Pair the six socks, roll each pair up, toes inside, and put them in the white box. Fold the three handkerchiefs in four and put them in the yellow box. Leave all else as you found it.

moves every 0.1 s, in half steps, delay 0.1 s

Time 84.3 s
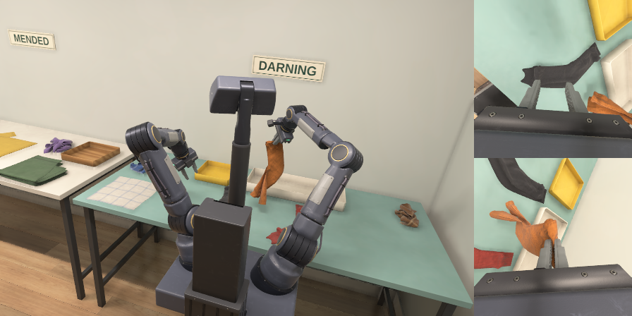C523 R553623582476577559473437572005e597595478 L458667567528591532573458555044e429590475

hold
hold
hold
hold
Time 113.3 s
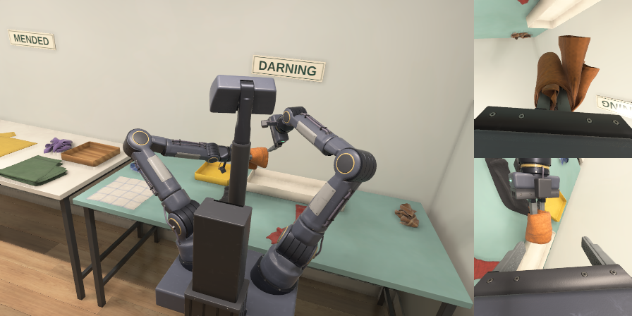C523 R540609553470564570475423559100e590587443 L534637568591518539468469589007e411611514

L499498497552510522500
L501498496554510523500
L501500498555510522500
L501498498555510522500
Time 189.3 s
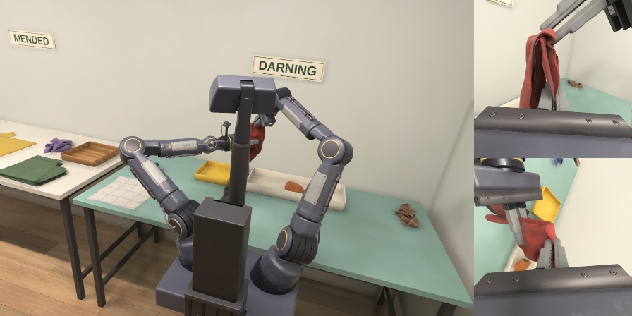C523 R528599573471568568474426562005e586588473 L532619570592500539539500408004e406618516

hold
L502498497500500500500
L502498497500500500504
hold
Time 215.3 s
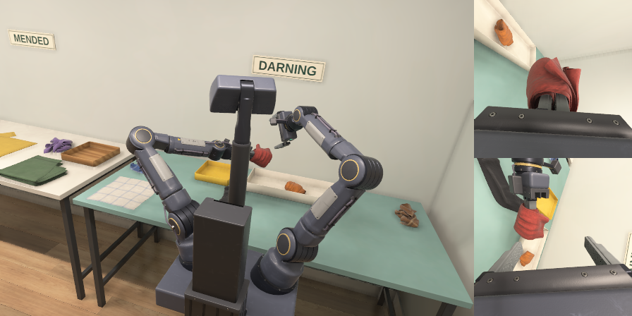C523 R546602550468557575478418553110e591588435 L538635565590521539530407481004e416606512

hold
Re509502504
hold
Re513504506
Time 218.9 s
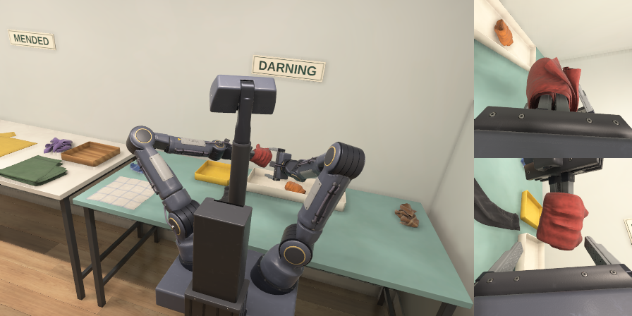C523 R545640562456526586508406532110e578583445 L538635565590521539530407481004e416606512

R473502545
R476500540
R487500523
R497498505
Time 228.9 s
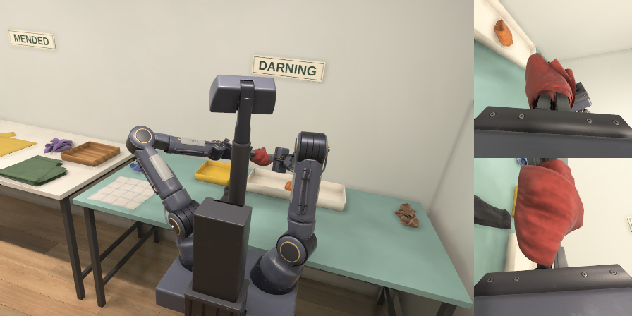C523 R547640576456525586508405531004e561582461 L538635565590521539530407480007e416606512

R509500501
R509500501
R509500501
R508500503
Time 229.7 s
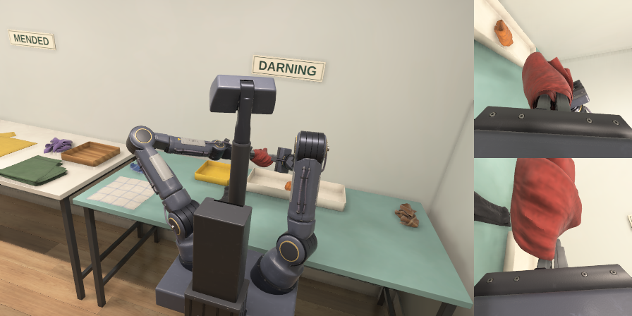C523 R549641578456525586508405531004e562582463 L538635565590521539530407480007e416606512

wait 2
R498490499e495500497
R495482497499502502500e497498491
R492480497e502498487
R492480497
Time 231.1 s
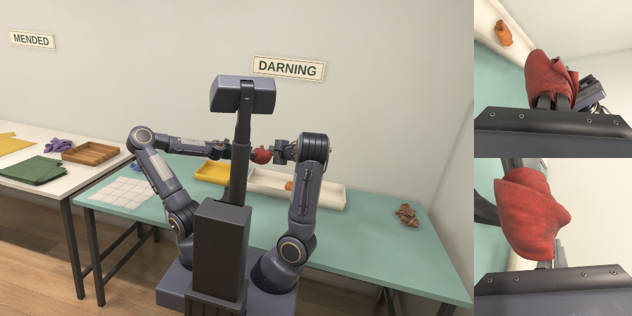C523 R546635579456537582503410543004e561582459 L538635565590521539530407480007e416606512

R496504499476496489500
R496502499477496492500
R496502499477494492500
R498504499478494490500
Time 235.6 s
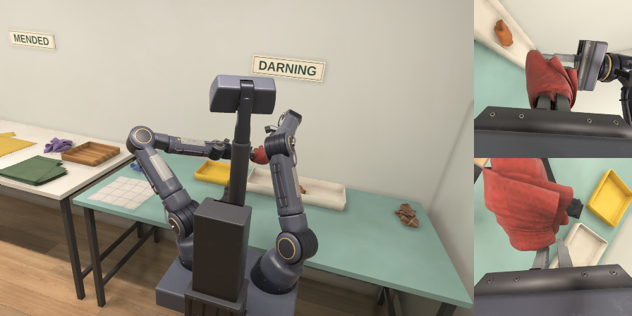C523 R549644579469593520469470590014e543596493 L538635565590521539530407480007e415606512

R507506483501500498540
R507504483501500498540
R507506483500500500540
R507506483500500500540
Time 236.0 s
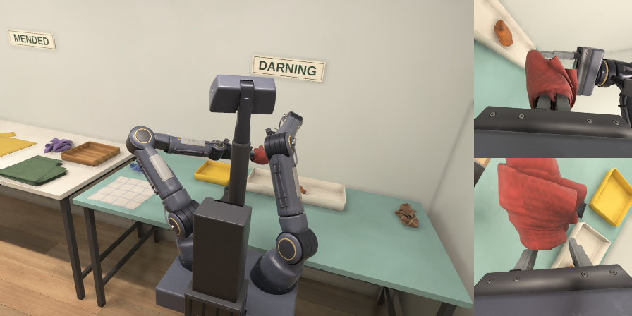C523 R550645576470593521468470590054e542594490 L538635565590521539530407480007e415606512

R508506481500500500540
R507506483500500500538
R503502488
R502500494
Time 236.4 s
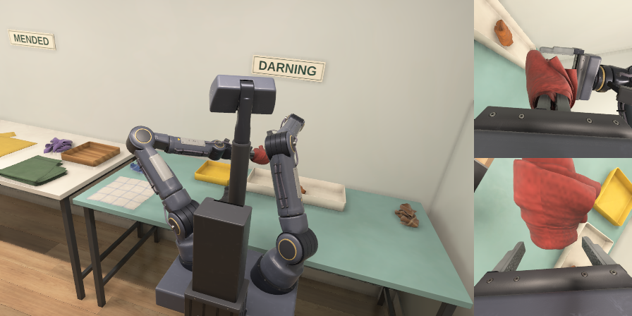C523 R551647573469593520469470590108e542593487 L538635565590521539530407480007e416606512

hold
hold
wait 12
R491494499
R481490500
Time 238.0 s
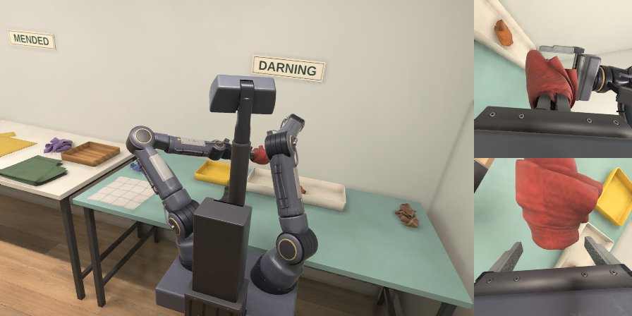C523 R551647573469593520468470590110e542592487 L538635565590521539530407480007e415606512

R475490498
R474490495
R474492492
R475492491
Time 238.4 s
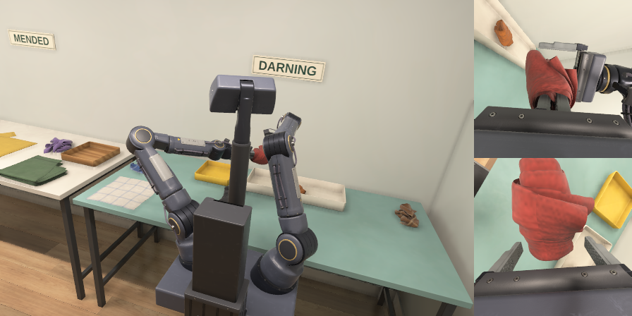C523 R547645573470593520468470590110e541592486 L538635565590521539530407480007e415606512

R477494487
R478494486
R479494484
R479496484
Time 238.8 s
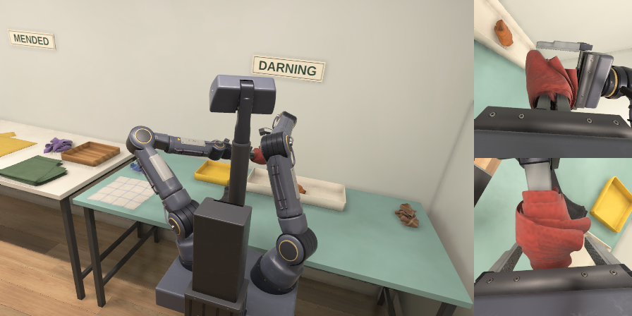C523 R541644571470593520469470590110e538592483 L538635565590521539530407480007e416606512

hold
R496498495
hold
hold
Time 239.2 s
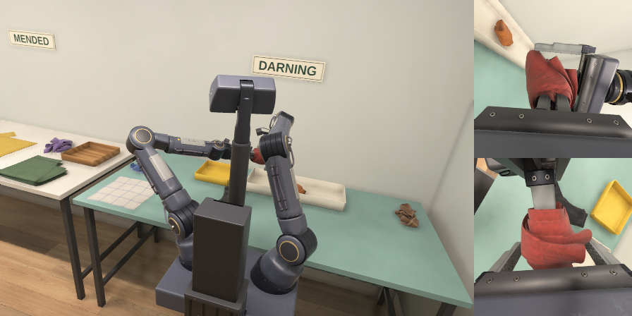C523 R538644569470593520468470590110e537591481 L538635565590521539530407480007e416606512

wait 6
R502498497500500500460
R503500495500500500460
R504500493502500501460
R504500493502500501460
R502498494500500500460
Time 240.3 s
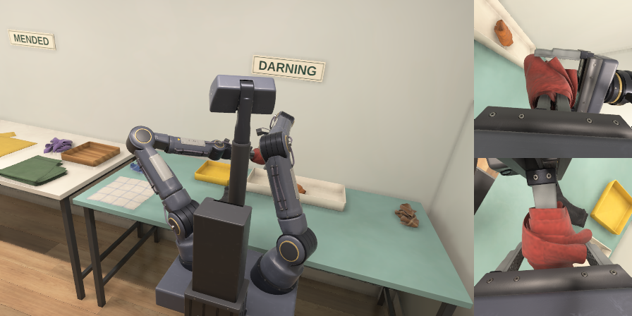C523 R539644569469593521469470590087e537591481 L538635565590521539530407480007e416606512

R501498496500500500460
R499498497500500500490
R501500498500500500490
R502500497500500500490
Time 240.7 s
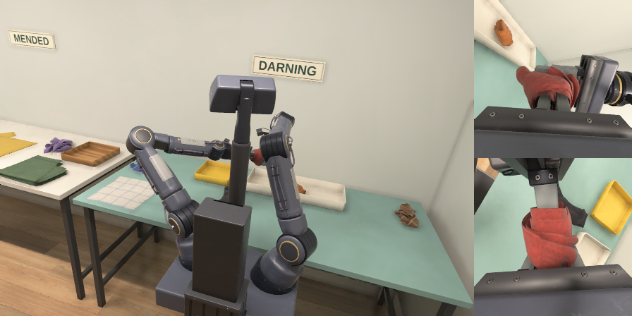C523 R539644569469593521469470590035e537591480 L538635565590521539530407480007e416606512

R502500497500500500490
R502498497500500500490
hold
hold
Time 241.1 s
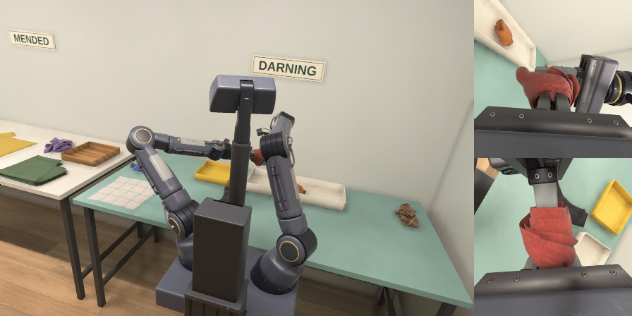C523 R539644569470593521469470590031e537591480 L538635565590521538530407480006e415606512

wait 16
L501498498500500500503
hold
R502500497
R504500498
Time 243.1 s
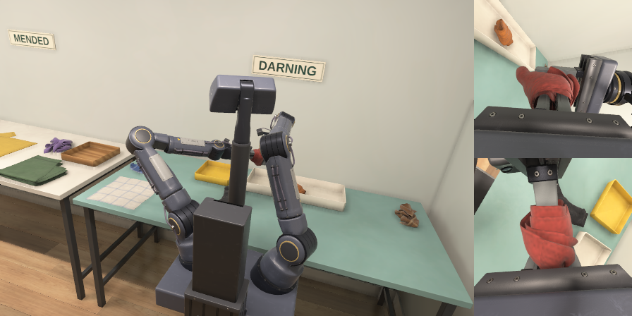C523 R539644569469593521469470590031e537591481 L538635565590521538530407480008e415606512

hold
hold
R504500498501500498506
hold
R504500498
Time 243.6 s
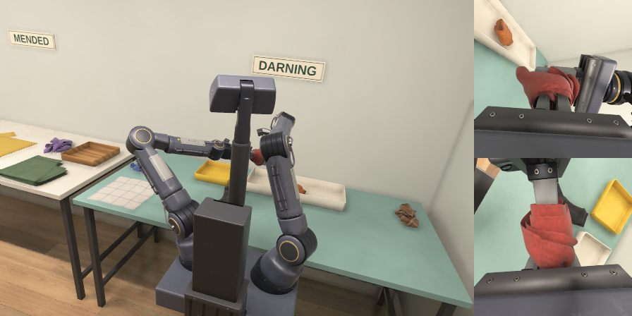C523 R540644569470593521469470590030e537591481 L538635565590521538530407480008e415606512

R504500498
R506500499500500500506
hold
R504498498500498500506
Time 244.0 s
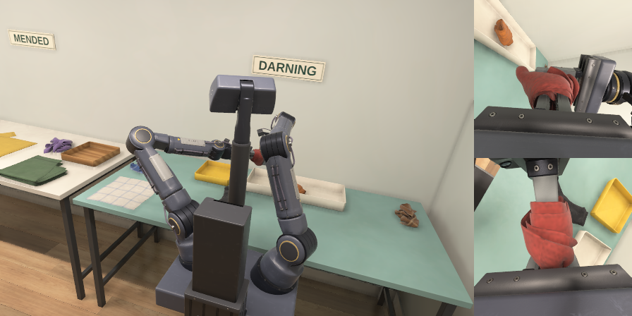C523 R540644569470593521469470590027e537591481 L538635565590521538530407480008e415606512

hold
R502498497500500500506
hold
R499498497502500501506
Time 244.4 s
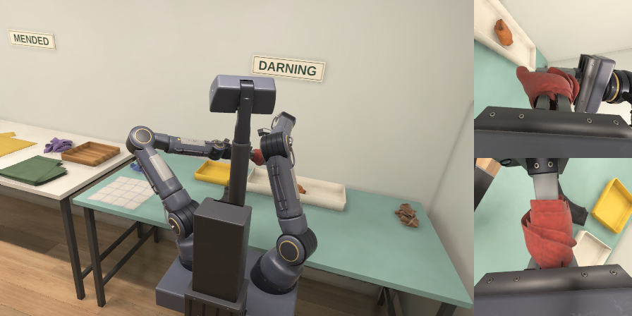C523 R541644569470593520468470590025e538591481 L538635565590521538530407480008e415606512

hold
R502500497500500500500
R502500497
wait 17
R502498497500500500504
hold
R504500498
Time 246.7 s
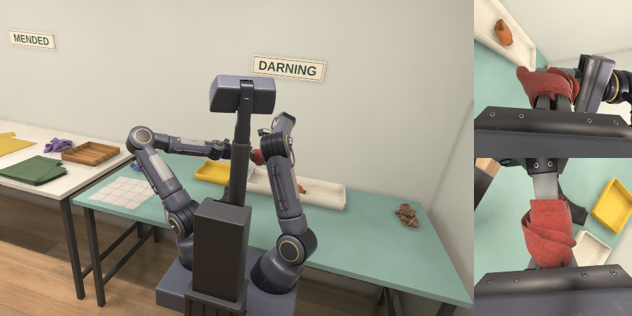C523 R541644569470593521468470590024e538591481 L538635565590521538530407480008e415606512

R506500499500500500504
hold
R503498499500500500504
hold
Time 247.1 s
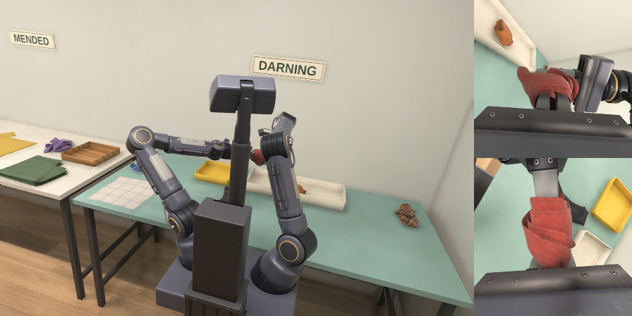C523 R541644569470593520469470590020e538591482 L538635565590521538530407480008e415606512

R501500498502500501504
hold
R502498497
hold
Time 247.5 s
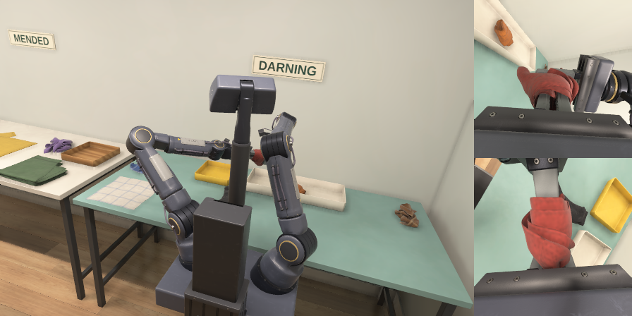C523 R541644570469593521469469590019e538591481 L538635566590521539530407480008e415606512

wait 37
R503500499
R506500499
R506500499
R506500499500500500504
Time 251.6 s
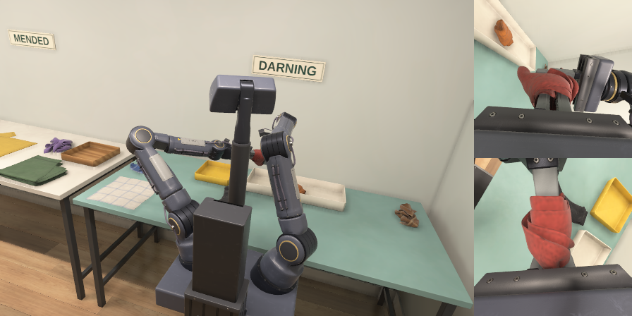C523 R541644570469593521468469590019e538591482 L538635566590521539530407480008e416606512

R507500500
R507500500
R507500500
R507500500
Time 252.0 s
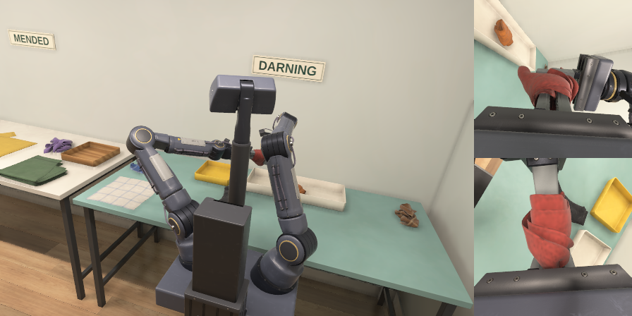C523 R542645570469593521468469590018e539591482 L538635566590521539530407480008e416606512

R507500500
R509500501500500500504
hold
hold
hold
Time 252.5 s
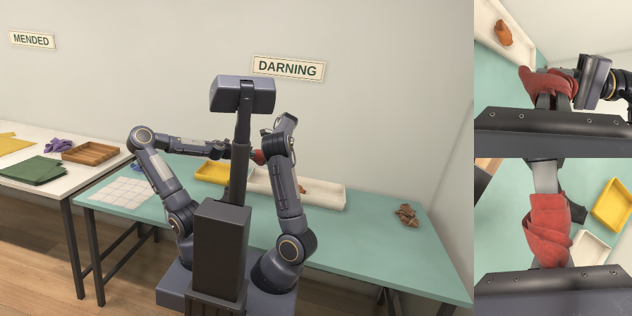C523 R543645570469593521468469590017e539591483 L538635566590521539530407480009e416606512

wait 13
R508500498
R510500499
R512502500
R511502502501502498504
R511500502
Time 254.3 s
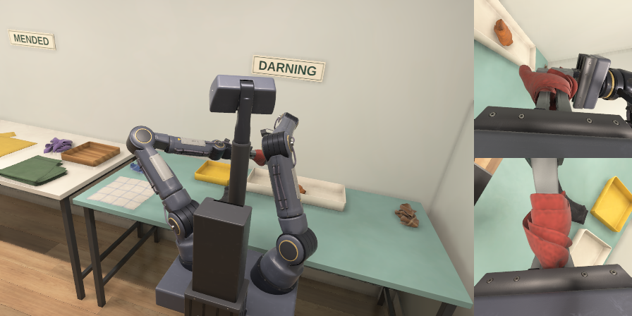C523 R544645571469593521468469590017e539591483 L538635566590521538530407480009e416606512

R512500500500500500500
R512500500
R511502502
R511502502500500500504
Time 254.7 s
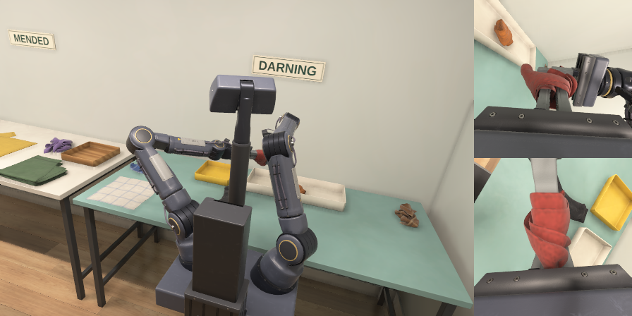C523 R545645571469593521468469590016e540592484 L538635565590521538530407480009e416606512

R513502502
R513502502
R511502502
R511502502
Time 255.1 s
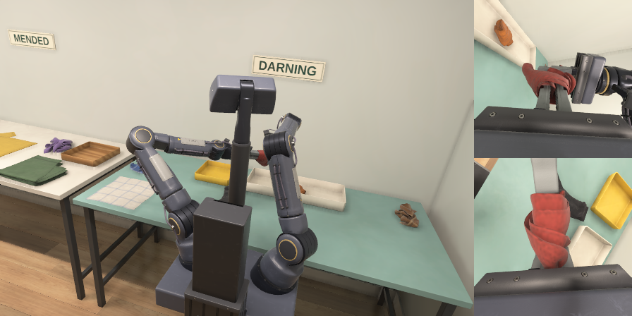C523 R547646572469593521468470590016e541592485 L538635565590521539530407480009e415606512

R511500502
R512500503
R511500502
hold
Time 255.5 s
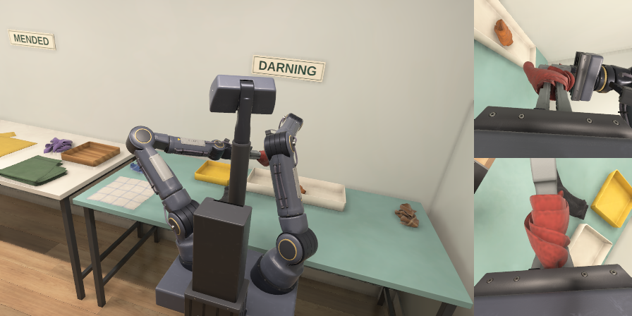C523 R549646573469593521468470590016e542592487 L538635565590521539530407480009e415606512

hold
R502498497
hold
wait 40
R509502501
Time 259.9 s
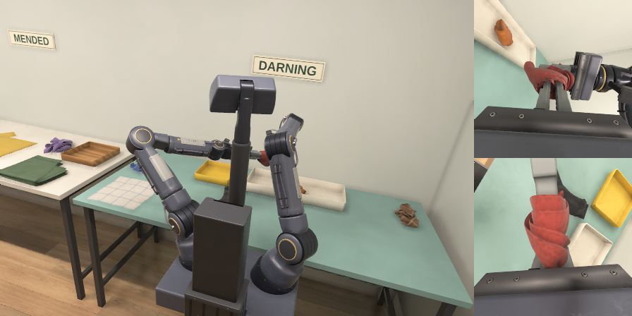C523 R550646573469593521468470590016e542593487 L538635565590521539530407480009e415606512

R518504505
R526504508
R529504510
R534506510
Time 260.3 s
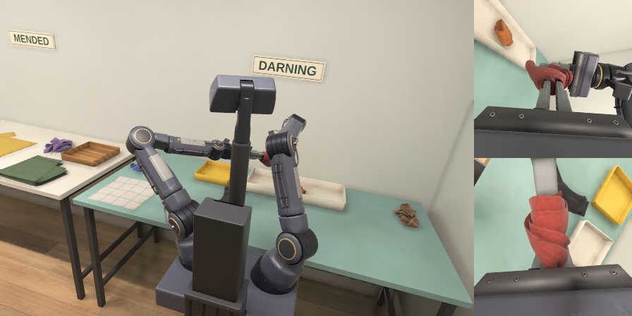C523 R554647575469593521468470590016e544593489 L538635565590521539530407480009e415606512

R534506510
R522502507
hold
hold
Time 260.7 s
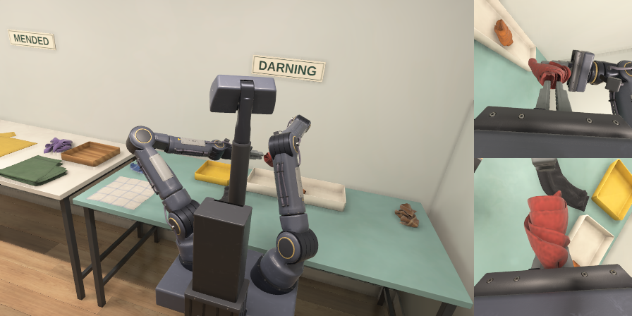C523 R559648577469593521468470590016e547595493 L538635565590521539530407480009e415606512

hold
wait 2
R519506503507490490500
R537512510514480483500
R543514514518474480500
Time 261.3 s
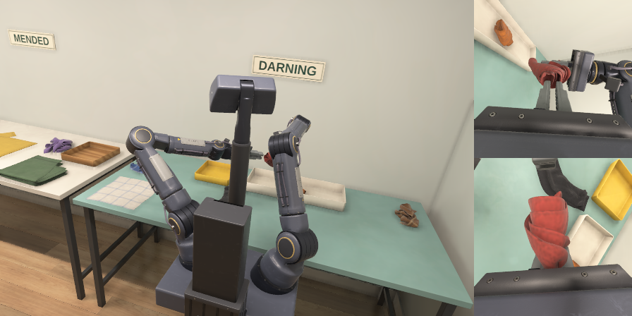C523 R560649578471593521465469588016e547595493 L538635565590521539530407480009e415606512

R542512516518474480500
R542514516517474478500
R544514517517472478500
R546516518519472479500
